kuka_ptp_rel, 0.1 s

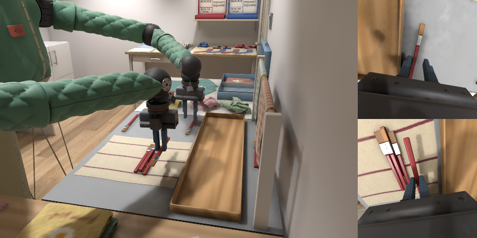R joints 66 53 -80 110 -109 85 -28, 721 -266 70, 3 -1 -100, 99 -11 3, 12. L joints 75 31 -90 95 -104 82 -34, 788 52 53, 0 -1 -100, -99 15 0, 30. Torso joints 717. Base. Camera 875 -1063 494, -11 92 -38, 99 12 -1

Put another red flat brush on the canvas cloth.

R: PTP_REL {A1 -0.22, A2 -0.22, A3 -0.07, A4 0.75, A5 -0.14, A6 0.15, A7 0.94}
R: GRIP(9.3)
L: PTP_REL {A1 -0.37, A2 0.09, A3 -0.19, A4 -0.27, A5 -0.31, A6 -0.44, A7 -0.26}
